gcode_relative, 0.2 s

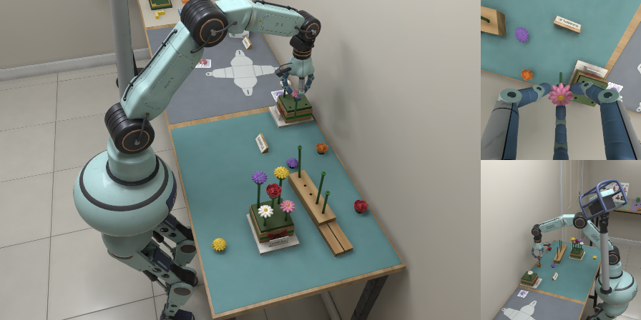R 499 268 1056, 0 -1 -100, -7 100 -1, 37, tips 0 -27 146, 23 13 146, -23 13 146. Base. Camera 316 -913 1944, -1 69 -72, 100 1 -1

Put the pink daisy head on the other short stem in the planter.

G91 G1 X-4.7 Y45.0 Z2.3 A0.2 B0.0 C0.5 S22.4
